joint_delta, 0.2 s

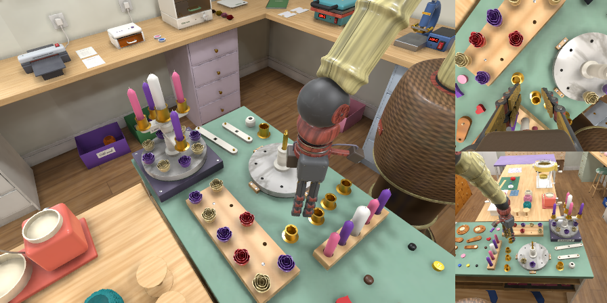R joints -46 25 31 88 0 35 38, 437 417 103, 0 0 -100, 13 -99 0, 49. Torso joints 276. Camera 468 812 639, 25 -67 -70, -96 -28 -7

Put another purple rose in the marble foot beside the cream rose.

R469552476435501533505500
